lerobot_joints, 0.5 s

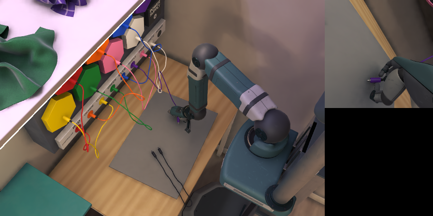R joints 21 76 112 -48 -24, 473 -161 21, -1 -26 -97, 100 -4 0, 12, tips 17 28 106, 17 67 108, 6 43 74. Torso joints 836. Base. Camera 95 682 1493, 27 -48 -83, -86 -51 1
{"j1.pos": 21.3, "j2.pos": 76.5, "j3.pos": 111.8, "j4.pos": -47.6, "j5.pos": -24.2, "grip.pos": 13, "thumb_x.pos": 16.7, "thumb_y.pos": 27.7, "thumb_z.pos": 106.2, "index_x.pos": 17.2, "index_y.pos": 67.1, "index_z.pos": 108.0, "middle_x.pos": 6.4, "middle_y.pos": 43.2, "middle_z.pos": 73.9, "t1.pos": 836.2, "forward.pos": 0.0, "left.pos": 0.0, "turn_left.pos": 0.0}

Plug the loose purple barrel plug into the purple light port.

{"j1.pos": 21.3, "j2.pos": 77.3, "j3.pos": 111.2, "j4.pos": -47.9, "j5.pos": -24.1, "grip.pos": 13, "thumb_x.pos": 16.8, "thumb_y.pos": 27.4, "thumb_z.pos": 106.3, "index_x.pos": 16.9, "index_y.pos": 67.2, "index_z.pos": 108.1, "middle_x.pos": 6.4, "middle_y.pos": 43.2, "middle_z.pos": 74.1, "t1.pos": 836.2, "forward.pos": 0.1, "left.pos": 0.0, "turn_left.pos": 0.0}
